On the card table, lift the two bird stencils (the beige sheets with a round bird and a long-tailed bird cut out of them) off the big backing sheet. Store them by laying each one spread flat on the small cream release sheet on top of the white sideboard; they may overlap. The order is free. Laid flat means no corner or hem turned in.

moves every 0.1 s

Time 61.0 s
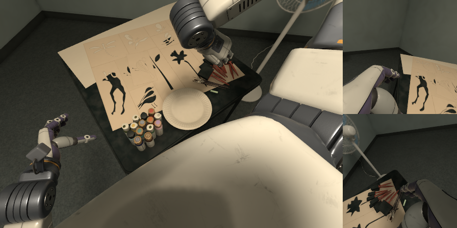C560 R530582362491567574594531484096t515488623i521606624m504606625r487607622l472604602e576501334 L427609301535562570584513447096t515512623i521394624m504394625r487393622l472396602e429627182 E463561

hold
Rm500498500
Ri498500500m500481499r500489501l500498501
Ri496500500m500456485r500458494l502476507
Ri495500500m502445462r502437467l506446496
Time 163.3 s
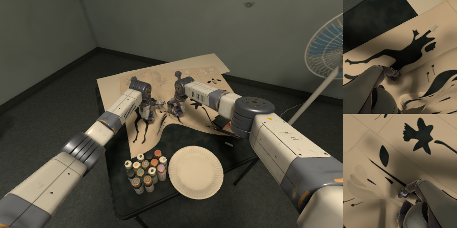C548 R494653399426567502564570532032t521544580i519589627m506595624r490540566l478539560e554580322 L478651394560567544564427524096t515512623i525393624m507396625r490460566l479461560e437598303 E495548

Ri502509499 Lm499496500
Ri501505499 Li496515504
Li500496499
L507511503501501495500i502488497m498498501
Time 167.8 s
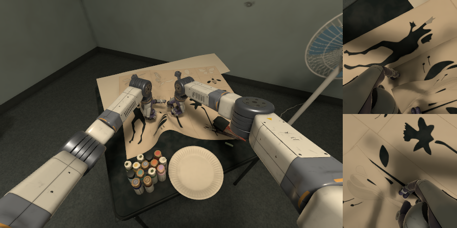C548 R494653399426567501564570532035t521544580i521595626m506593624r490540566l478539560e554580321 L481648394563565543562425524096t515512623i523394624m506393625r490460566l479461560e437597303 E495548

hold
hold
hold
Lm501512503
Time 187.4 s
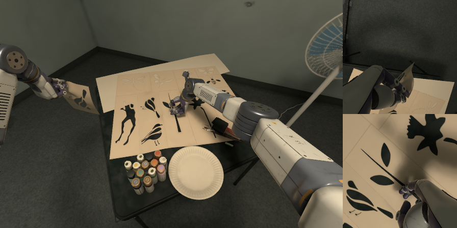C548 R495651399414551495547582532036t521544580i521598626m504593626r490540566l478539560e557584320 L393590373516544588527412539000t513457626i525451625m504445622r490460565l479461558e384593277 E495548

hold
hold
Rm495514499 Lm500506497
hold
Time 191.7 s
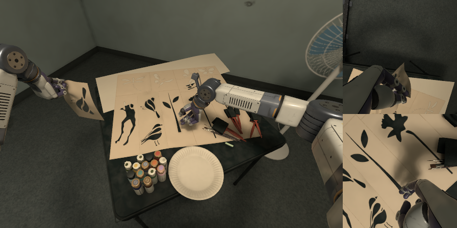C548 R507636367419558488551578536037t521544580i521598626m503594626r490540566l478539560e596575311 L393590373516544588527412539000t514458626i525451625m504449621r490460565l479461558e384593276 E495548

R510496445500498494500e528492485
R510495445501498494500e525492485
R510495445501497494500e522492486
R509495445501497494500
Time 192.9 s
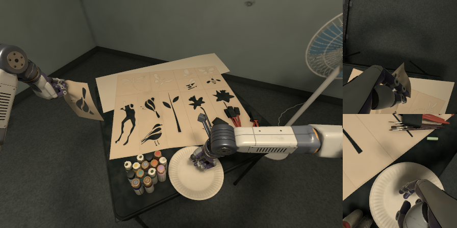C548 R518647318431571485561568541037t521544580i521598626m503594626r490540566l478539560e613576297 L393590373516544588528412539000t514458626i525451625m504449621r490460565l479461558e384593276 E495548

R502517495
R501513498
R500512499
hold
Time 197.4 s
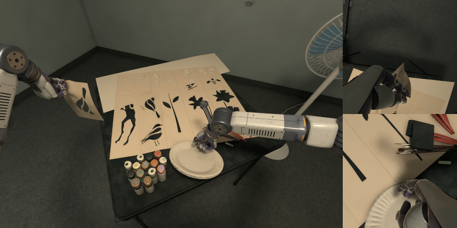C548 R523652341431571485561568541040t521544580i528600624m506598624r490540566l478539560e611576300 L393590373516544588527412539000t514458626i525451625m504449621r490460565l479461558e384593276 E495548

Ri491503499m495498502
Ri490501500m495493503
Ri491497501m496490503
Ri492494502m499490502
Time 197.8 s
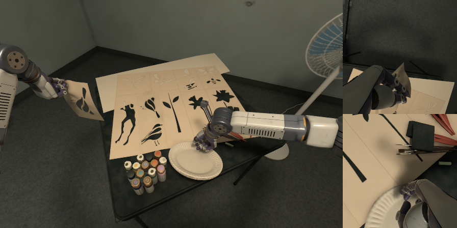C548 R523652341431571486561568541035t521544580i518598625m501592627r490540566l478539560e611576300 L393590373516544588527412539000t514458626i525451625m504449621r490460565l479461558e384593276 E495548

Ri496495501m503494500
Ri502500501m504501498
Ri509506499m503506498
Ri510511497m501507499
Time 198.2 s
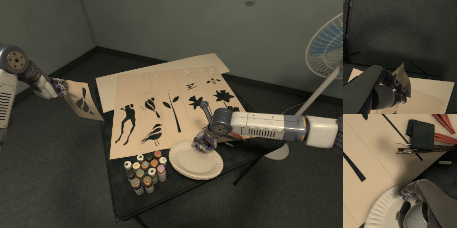C548 R523652341431571485561568541032t521544580i518593627m504589626r490540566l478539560e611576300 L393590373516544588527412539000t514458626i525451625m504449621r490460565l479461558e384593276 E495548

Ri510507498
Ri509507497m500506499
Ri505510497m499508499
R500500501i499511497m499509499
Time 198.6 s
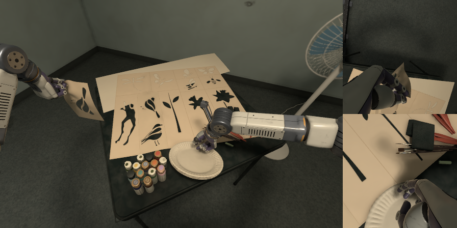C548 R523652341431571485561568541037t521544580i528599625m504594625r490540566l478539560e611576300 L393590373516544588527412539000t514458626i525451625m504449621r490460565l479461558e384593276 E495548

R500498501i491510498m499509499
R501496501i490505499m499505500
R501496501i490500500m500499501
R500495501i491493501m500494501
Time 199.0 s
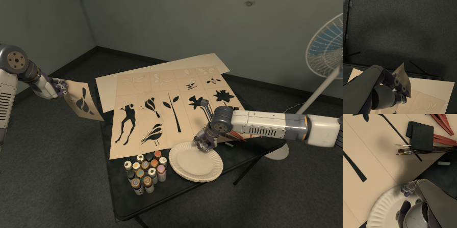C548 R523650341431571485561568541042t521544580i517604624m503599625r490540566l478539560e611575300 L393590373516545588527412539000t514458626i525451625m504449621r490460565l479461558e384593276 E495548

R500494501i496488503m501494501e500494502
R500493501i502486503m501496500
R500493502i506496501
R502489501i505503499
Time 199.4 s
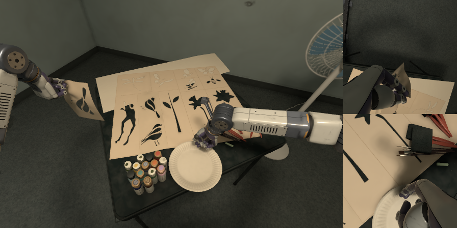C548 R523648342431571485561568541033t521544580i517591627m504594625r490540566l478539560e611573300 L393590373516544588527412539000t514458626i525451625m504449621r490460565l479461558e384593276 E495548

R504483499i503507499
R506474497
R506465496i501502500
R509460495
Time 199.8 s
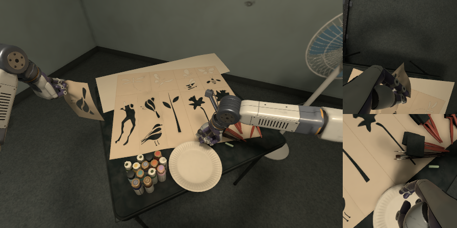C548 R526636340431571485561568541037t521544580i521598626m504594625r490540566l478539560e614569299 L393590373516544588527412539000t514458626i525451625m504449621r490460565l479461558e384593276 E495548

R511457495
R516455494e517476487
R520452493
R523450492
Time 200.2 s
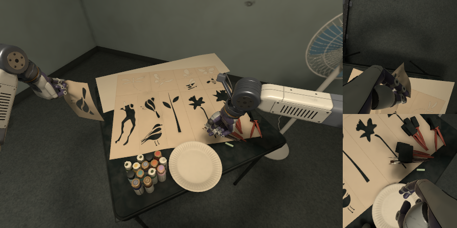C548 R531620338431571485561568541037t521544580i521598626m504594625r490540566l478539560e621560293 L393590373516544588527412539000t514458626i525451625m504449621r490460565l479461558e384593276 E495548

R523450491
R522452492
R520454493
R516464495
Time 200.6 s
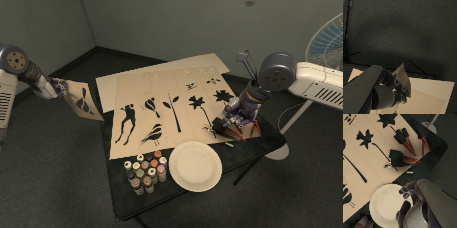C548 R540600335431571485561568541037t521544580i521598626m504594625r490540566l478539560e627553285 L393590373516544588527412539000t514458626i525451625m504449621r490460565l479461558e384593276 E495548

R512474496
R506486498
R502494500
hold
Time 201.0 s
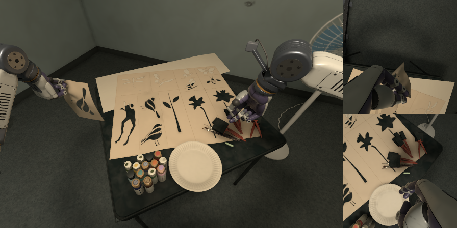C548 R544593334431571485561568541037t521544580i521598626m504594625r490540566l478539560e629551282 L393590373516544588527412539000t514458626i525451625m504449621r490460565l479461558e384593276 E495548

hold
hold
R500509507501497498500
R500518517502494495500
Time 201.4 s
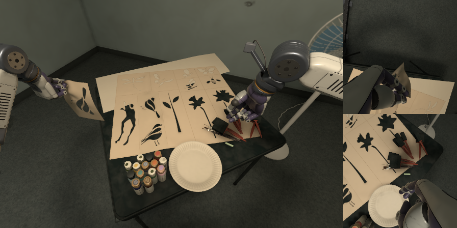C548 R544595336433572484561567543037t521544580i521598626m504594625r490540566l478539560e628552283 L393590373516544588528412539000t514458626i525451625m504449621r490460565l479461558e384593276 E495548

R499529527503490492500e487504521
R499535534504488489500
R498540538505487488500
R498542539505486487500
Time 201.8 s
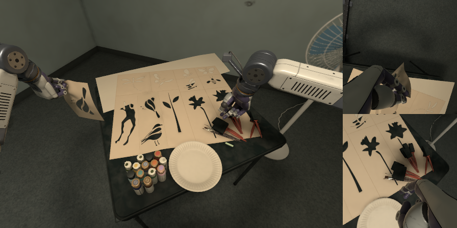C548 R544610349447582477561555556037t521544580i521598626m504594625r490540566l478539560e622554293 L393590373516545588527412539000t514458626i525451625m504449621r490460565l479461558e384593276 E495548

R499543539505485487500
R499543540505485487500
R498542538506486487500e472510525
R498541534505487488500
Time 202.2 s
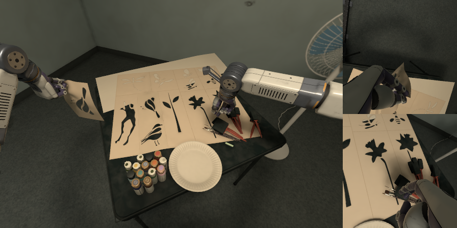C548 R544625363465590474557543570037t521544580i521598626m504594625r490540566l478539560e610559304 L393590373516545588528412539000t514458626i525451625m504449621r490460565l479461558e384593276 E495548

R498538527504490491500
R499536518503494495500
R499534510
R500533505
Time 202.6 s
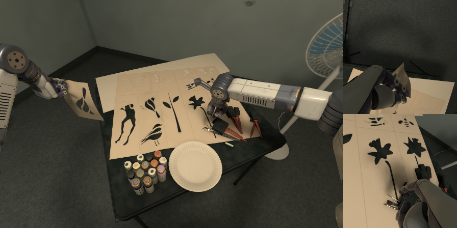C548 R544642371476593474553535577037t521544580i521598626m504594625r490540566l478539560e603565309 L393590373516545588528412539000t514458626i525451625m504449621r490460565l479461558e384593276 E495548

R500530502
R499526501e494508502
R499521501e494507502
R500516501
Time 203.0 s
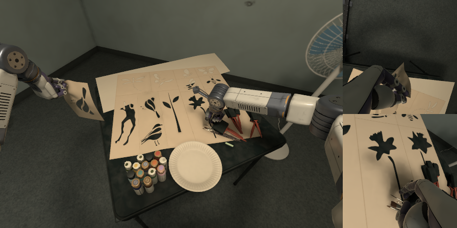C548 R544652372476594474553535577037t521544580i521598626m504594625r490540566l478539560e600570310 L393590373516545588527412539000t514458626i525451625m504449621r490460565l479461558e384593276 E495548

R500515500
R500513500
R503508504
R505503508
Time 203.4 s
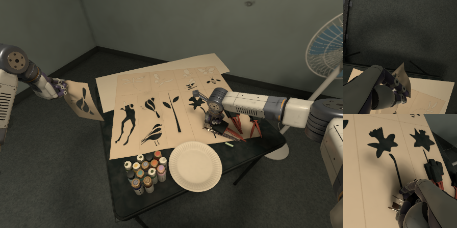C548 R544656372476594475553535577037t521544580i521598626m504594625r490540566l478539560e599573310 L393590373516545588527412539000t514458626i525451625m504449621r490460565l479461558e384593276 E495548

R507500510
R507500509
R508500509
R507500509
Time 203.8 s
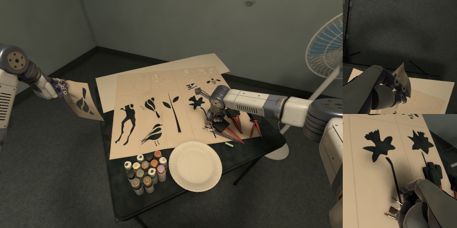C548 R547656377476594475553535577037t521544580i521598626m504594625r490540566l478539560e598573311 L393590373516544588527412539000t514458626i525451625m504449621r490460565l479461558e384593276 E495548

R507500510
R505499509
R501493505
R497486500m500499500
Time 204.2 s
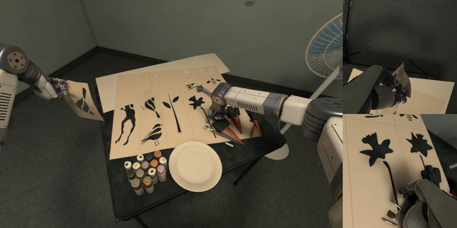C548 R549655379476594474553535577037t521544580i521598626m504594625r490540566l478539560e597573311 L393590373516545588527412539000t514458626i525451625m504449621r490460565l479461558e384593276 E495548

R496479497
R497475496e506484501
R499467496e509481499
R500460494e511479498
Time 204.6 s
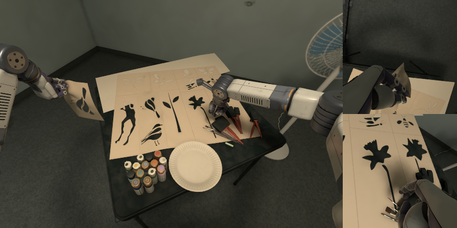C548 R548645378476594475553535577036t521544580i521598626m504593625r490540566l478539560e600567311 L393590373516544588527412539000t514458626i525451625m504449621r490460565l479461558e384593276 E495548

R501455490500502501500e515480494
R501456485499504503500
R500458479498508507500
R499461474497511510500
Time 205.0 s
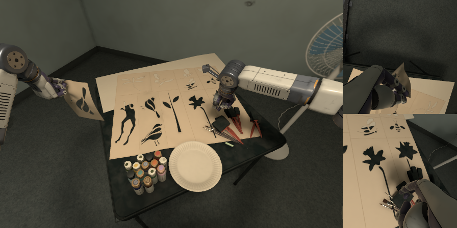C548 R548627372470592476556537574036t521544580i521598626m504593625r490540566l478539560e607559307 L393590373516544588527412539000t514458626i525451625m504449621r490460565l479461558e384593276 E495548

R499463471497513511500
R499463469497514512500
R499464468497514512500
R499463468498514512500e523488476
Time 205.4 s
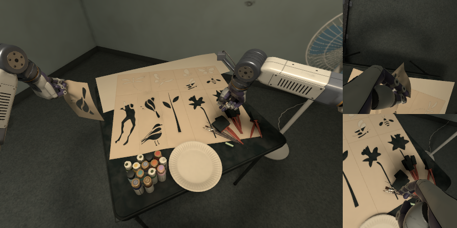C548 R546610358450584482563550559036t521544580i521598626m504593625r490540566l478539560e617556298 L393590373516544588527412539000t514458626i525451625m504449621r490460565l479461558e384593276 E495548

R499464468497513512500
R498465469497513513500
R498468470497513512500
R498471474498511510500
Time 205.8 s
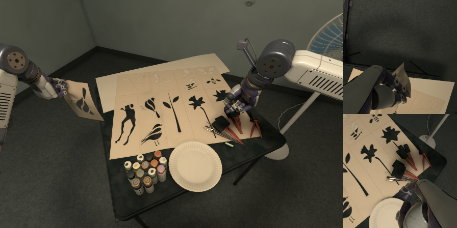C548 R545596346434574490563562546036t521544580i521598626m504593625r490540566l478539560e625552289 L393590373516544588527412539000t514458626i525451625m504449621r490460565l479461558e384593276 E495548

R499477480498508508500
R499485486498506506500
R499493493
hold
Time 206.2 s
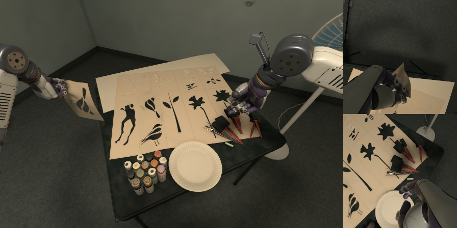C548 R544590341429570494562567540036t521544580i521598626m504593625r490540566l478539560e628551283 L393590373516544588527412539000t514458626i525451625m504449621r490460565l479461558e384593276 E495548

hold
hold
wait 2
E508498
E530493
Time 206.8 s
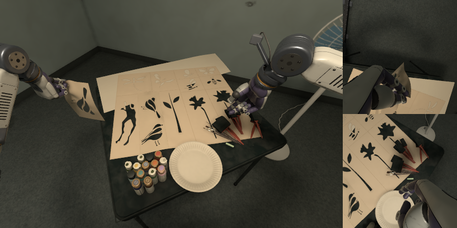C548 R546590341428570495562567540036t521544580i521598626m504593625r490540566l478539560e629551282 L395590375517544588528412539000t514458626i525451625m504449621r490460565l479461558e385593277 E496548

E562486
E597478
E626472
E641468
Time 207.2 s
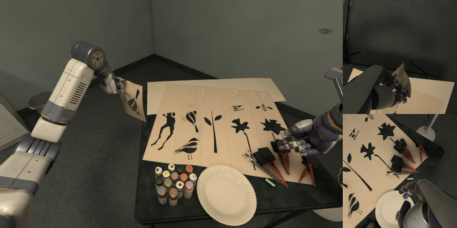C543 R584592314432570522573567513036t521544580i521598626m504593625r490540566l478539560e639553227 L458592402549544575541412525000t514458626i525451625m504449621r490460565l479461558e411595316 E518543

E643468
E629470
E602477
E565485
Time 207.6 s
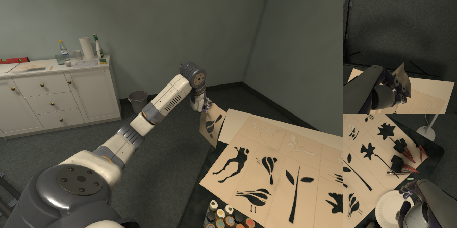C536 R615595259452570553570567475036t521544580i521598626m504593625r490540566l478539560e619555157 L549595399580544541548412502000t514458626i525451625m504449621r490460565l479461558e466598347 E548536

hold
hold
hold
hold
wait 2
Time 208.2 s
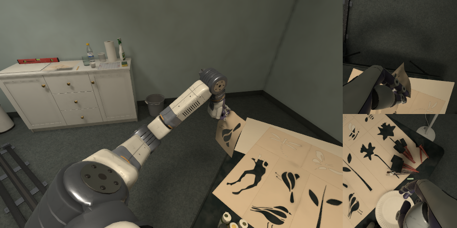C535 R617595250456570557568567470036t521544580i521598626m504593625r490540566l478539560e614556148 L562595394583544534548412498000t514458626i525451625m504449621r490460565l479461558e475598349 E552535

hold
B500502500
B498507499
B496512499
B494518498
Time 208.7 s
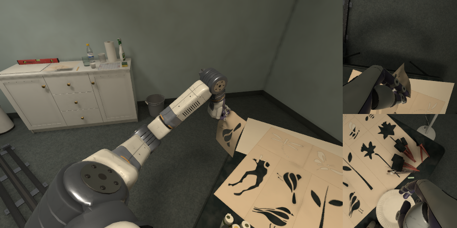C535 R617595250456570557568567470036t521544580i521598626m504593625r490540566l478539560e613556149 L561595394583545534548412498000t514459626i525451625m504449621r490460565l479461558e474598349 E552535

B493523498
B491528497
B489533497
B487538496
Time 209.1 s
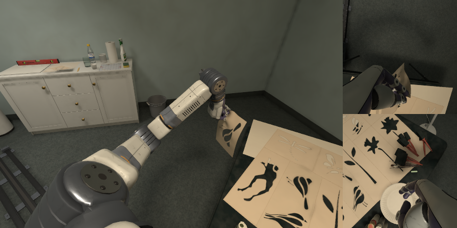C535 R617595250456570557568567470036t521544580i521598626m504593625r490540566l478539560e615556147 L561595394583545534548412498000t514459626i525451625m504449621r490460565l479461558e476598348 E552535

B486542496
B484546496
B482551495
B481555495
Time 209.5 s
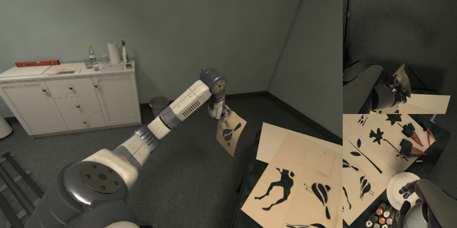C535 R617595250456570557568567470036t521544580i521598626m504593625r490540566l478539560e616556147 L561595394583545534548412498000t514459626i525451625m504449621r490460565l479461558e477598348 E552535

B480558494
B478561494
B477564494
B476567494
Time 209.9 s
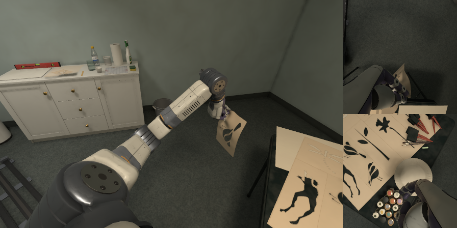C535 R617595250456570557568567470036t521544580i521598626m504593625r490540566l478539560e614556148 L562595394583545534548412498000t514459626i525451625m504449621r490460565l479461558e475598349 E552535

B474569493
B473570493
B473572493
B472573493
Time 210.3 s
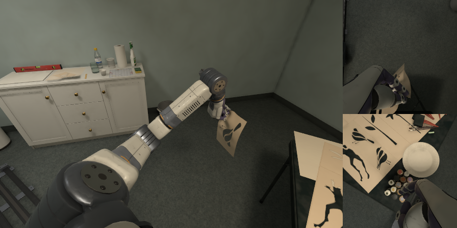C535 R617595250456570557568567470036t521544580i521598626m504593625r490540566l478539560e614556149 L562595395583544534548412498000t514459626i525451625m504449621r490460565l479461558e475598349 E552535

B471573492
B471573492
B471573493
B469573493
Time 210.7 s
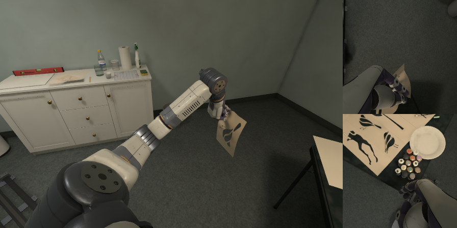C535 R617595250456570557568567470036t521544580i521598626m504593625r490540566l478539560e617556147 L562595394583545534548412498000t514459626i525451625m504449621r490460565l479461558e478598347 E552535

B469572493
B470572493
B471570493
B471567493
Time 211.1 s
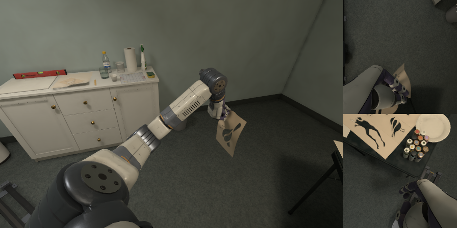C535 R617595250456570557568567470036t521544580i521598626m504593625r490540566l478539560e614556148 L562595394583544534548412498000t514459626i525451625m504449621r490460565l479461558e475598349 E552535

B471564493
B472562494
B474558494
B475556494
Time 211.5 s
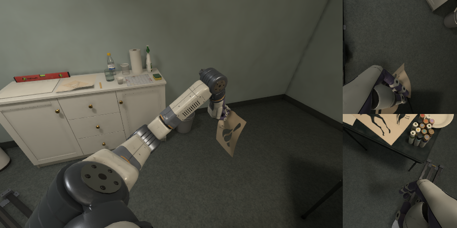C535 R617595250456570557568567470036t521544580i521598626m504593625r490540566l478539560e617556147 L562595394583544534548412498000t514459626i525451625m504449621r490460565l479461558e478598348 E552535

B476552494
B477548495
B479543496
B481539496
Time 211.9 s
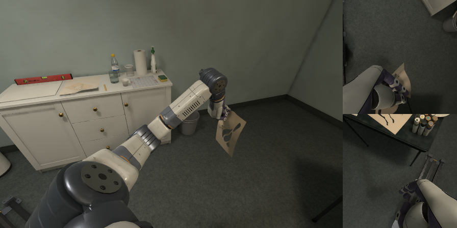C535 R617595250456570557568567470036t521544580i521598626m504593625r490540566l478539560e616556147 L562595394583544534548412498000t514459626i525451625m504449621r490460565l479461558e477598348 E552535

B483535497
B485531497
B488526497
B490521498
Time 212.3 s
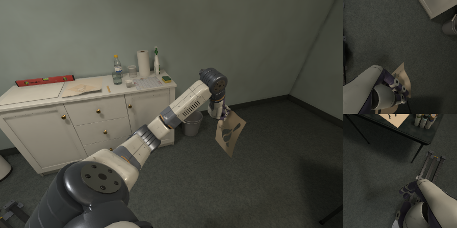C535 R617595250456570557568567470036t521544580i521598626m504593625r490540566l478539560e615556148 L562595394583544534548412498000t514459626i525451625m504449621r490460565l479461558e476598348 E552535

B492515499
B494510499
B497506499
B499503499
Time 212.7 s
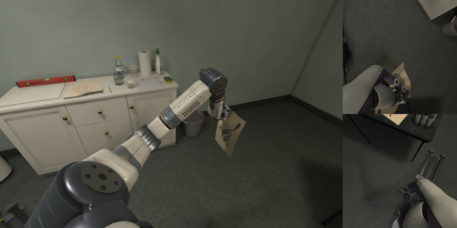C535 R617595250456570557568567470036t521544580i521598626m504593625r490540566l478539560e614556148 L562595394583544534548412498000t514459626i525451625m504449621r490460565l479461558e475598349 E552535

B498504500
B496509499
B493515499
B489520498
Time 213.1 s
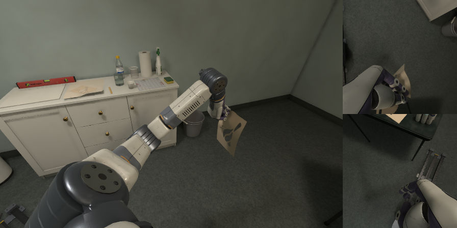C535 R617595250456569557567567470036t521544580i521598626m504593625r490540566l478539560e613556149 L561595395583545535548412498000t514459626i525451625m504449621r490460565l479461558e474598349 E552535

B487525498
B485531497
B483535496
B480539496
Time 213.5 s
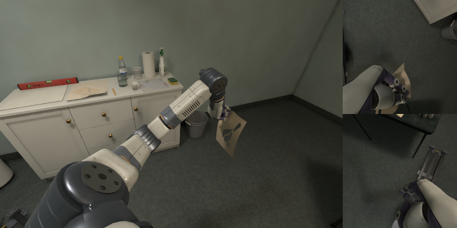C535 R617595250456570557568567470036t521544580i521598626m504593625r490540566l478539560e615556148 L561595394583545534548412498000t514459626i525451625m504449621r490460565l479461558e476598348 E552535

B478542496
B476546496
B475550495
B472554494
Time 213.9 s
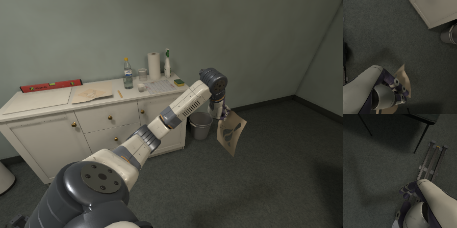C535 R617595250456570557568567470036t521544580i521598626m504593625r490540566l478539560e616556148 L562595394583545534548412498000t514459626i525451625m504449621r490460565l479461558e477598348 E552535

B470556494
B469559494
B467561494
B465563494
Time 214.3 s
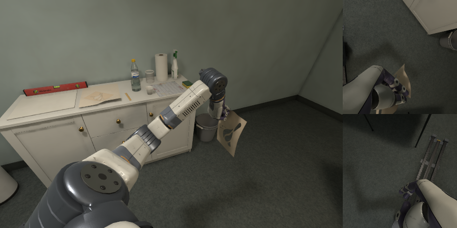C535 R617595250456570557568567470036t521544580i521598626m504593625r490540566l478539560e614556148 L562595394583545534548412498000t514459626i525451625m504449621r490460565l479461558e475598349 E552535

B464566494
B464567493
B462568493
B461568493
